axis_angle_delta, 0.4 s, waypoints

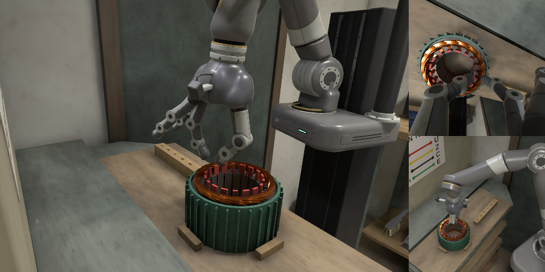R 512 236 159, 6 -10 -99, 57 -82 12, 15, tips 0 -20 176, 30 120 161, 0 18 178, -30 119 161. Camera 713 689 363, -35 -88 -33, -93 36 3

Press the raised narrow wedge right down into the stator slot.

position: -0.8 1.1 -0.8; gripper: 1.5; thumb: 0.0 0.0 0.0; index: 0.0 0.4 -0.4; middle: 0.0 0.0 0.0; ring: 0.0 0.5 -0.4
